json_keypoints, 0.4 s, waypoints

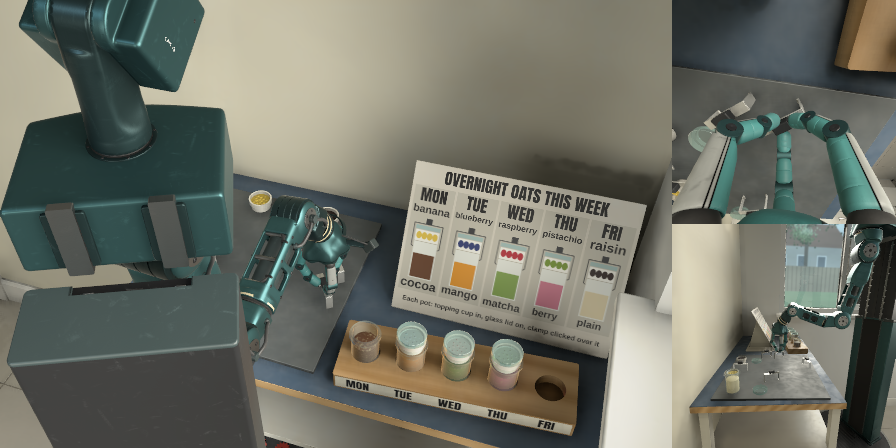R 433 -211 860, 0 1 -100, -68 74 0, 14, tips 0 -15 152, 13 7 152, -14 8 152. Base. Camera -588 -162 2012, 71 -5 -70, -9 -100 -2
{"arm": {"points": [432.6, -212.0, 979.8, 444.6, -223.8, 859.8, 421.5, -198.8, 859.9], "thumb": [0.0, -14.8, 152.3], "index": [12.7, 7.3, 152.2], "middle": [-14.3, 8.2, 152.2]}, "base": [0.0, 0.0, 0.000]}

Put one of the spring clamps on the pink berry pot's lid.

{"arm": {"points": [432.8, -213.0, 995.8, 439.8, -220.7, 875.8, 425.9, -205.9, 875.8], "thumb": [0.0, -9.3, 150.2], "index": [6.4, 3.7, 149.8], "middle": [-8.8, 4.5, 149.8]}, "base": [0.5, 0.0, 0.000]}
